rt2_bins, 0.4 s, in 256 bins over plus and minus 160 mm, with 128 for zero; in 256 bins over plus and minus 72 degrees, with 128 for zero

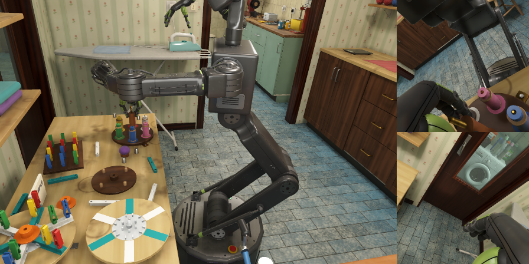R 288 -401 1207, 0 0 -100, 100 0 0, 96, tips 15 -12 123, 21 106 124, 4 106 125, -13 107 122, -28 104 102. L 435 35 891, 0 0 -100, 93 38 0, 16, tips 25 -30 124, 24 -65 126, 4 -58 124, -10 -42 56, -22 -42 51. Base. Camera 106 1141 1437, 2 -87 -49, -100 -6 5

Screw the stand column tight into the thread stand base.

0 128 128 128 128 128 128 0 128 128 128 128 128 128 128 128 128 128 128 128 128 128 128 128 128 128 128 128 128 145 126 143 130 128 116 129 128 112 129 128 129 131 128 129 130 128 128 128
